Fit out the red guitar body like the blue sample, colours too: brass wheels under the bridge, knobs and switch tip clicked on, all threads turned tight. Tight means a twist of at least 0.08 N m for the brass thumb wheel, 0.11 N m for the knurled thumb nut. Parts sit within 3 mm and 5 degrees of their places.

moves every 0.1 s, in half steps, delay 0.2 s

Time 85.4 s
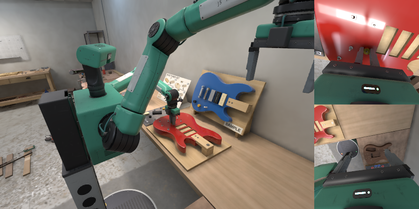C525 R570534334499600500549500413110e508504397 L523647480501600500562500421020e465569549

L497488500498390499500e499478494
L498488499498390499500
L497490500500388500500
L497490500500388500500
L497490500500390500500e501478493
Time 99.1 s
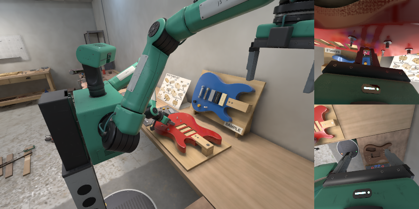C525 R570534334499600500549501413110e508504397 L524647480568564537452500588020e477549527

L497474500e487478500
L496476502e486476501
L496480507495500509500
L497486513489500520500
L498490522484500528500
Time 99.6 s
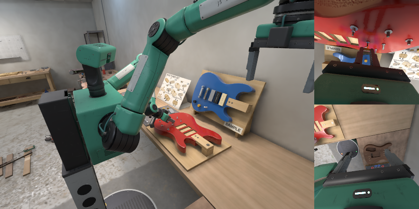C525 R570534334499600500549501413110e508504397 L524641480568564537452500588020e474544528

L495492525481500536500e446478541
L496494527477500541500e447482539
L496496527474500544500
L496498530473500545500
L495500532472500550500
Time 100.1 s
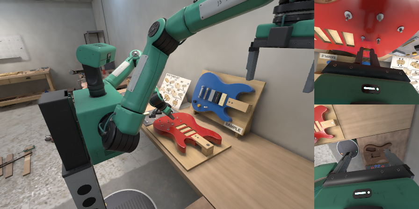C525 R570534334499600500549501413110e508504397 L523639486546585526452500588020e461538538

L495502532471500551500
L495504532471500551500
L492508532472502552500
L491510529472502552500
L493510528472500550500
